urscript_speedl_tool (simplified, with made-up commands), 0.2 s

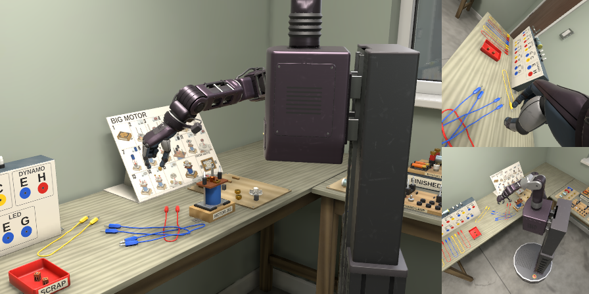R -176 397 1283, -7 98 21, -94 0 -34, 12, tips 12 22 104, 13 57 106, 5 37 62, -8 34 56, -18 33 50. Base. Camera 599, 0 26 97, 100 0 0

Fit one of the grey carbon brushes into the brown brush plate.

speedl(in_tool([0.004, -0.001, -0.003, 0.00, 0.00, 0.00]), a=5)
rq_move(217)
set_thumb([0.000, 0.000, 0.000])
set_index([0.000, 0.000, 0.000])
set_middle([0.000, 0.000, 0.000])
set_ring([0.000, 0.000, 0.000])
set_little([0.000, 0.000, 0.000])
set_base([-0.117, -0.222, -0.01])
